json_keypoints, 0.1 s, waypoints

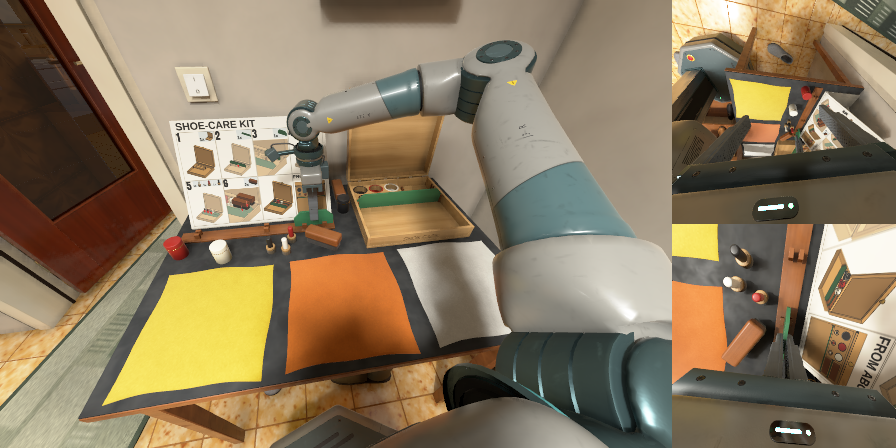R 615 -199 48, 0 0 -100, 95 -30 0, 5. L 567 337 282, 0 -50 -87, 100 1 0, 128. Head -26 41. Camera 131 -36 459, 67 -33 -66, -43 -90 0
{"right": {"points": [614.4, -198.9, 167.7, 602.9, -195.4, 47.6, 626.6, -202.8, 47.7]}, "left": {"points": [566.1, 397.2, 385.8, 640.7, 338.3, 281.7, 492.7, 336.1, 282.1]}, "head": [-0.450, 0.721]}

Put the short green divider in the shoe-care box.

{"right": {"points": [613.4, -204.3, 218.0, 603.5, -201.5, 98.0, 622.6, -207.4, 98.0]}, "left": {"points": [565.9, 396.6, 386.2, 640.4, 337.6, 282.1, 492.5, 335.4, 282.5]}, "head": [-0.444, 0.722]}
